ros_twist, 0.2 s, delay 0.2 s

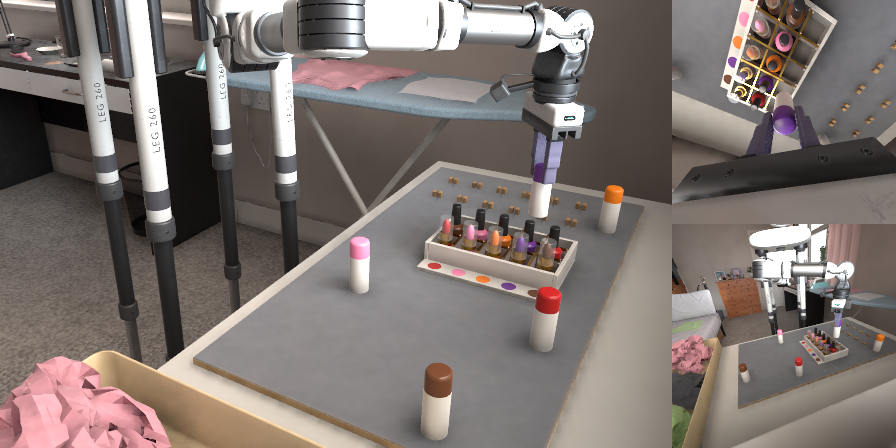R 704 249 172, 0 1 -100, -85 53 0, 30. Base. Camera 1224 -638 540, -69 59 -43, 65 76 0

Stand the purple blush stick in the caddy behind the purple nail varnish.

twist: {linear: {x: 0.002, y: 0.000, z: -0.143}, angular: {x: 0.00, y: 0.00, z: 0.00}}
gripper: {position: 0.026}
cmd_vel: {linear: {x: 0.000, y: 0.000}, angular: {z: 0.00}}
